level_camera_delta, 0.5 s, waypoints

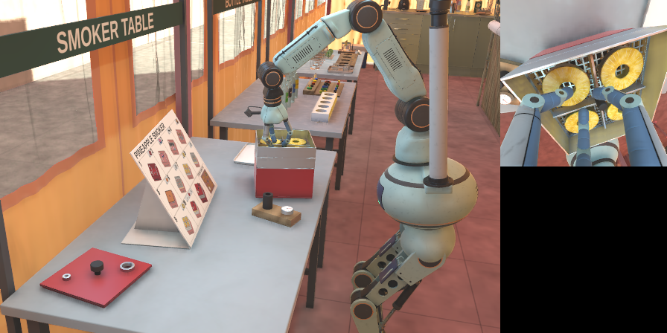R 108 598 1752, 13 98 16, 67 -21 71, 35, tips 0 -27 147, 21 12 146, -22 13 147. Base. Camera 785, 1 37 93, 100 -2 0

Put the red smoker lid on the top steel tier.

R500471500500500500501t500501499i502501500m499500500 B500500500
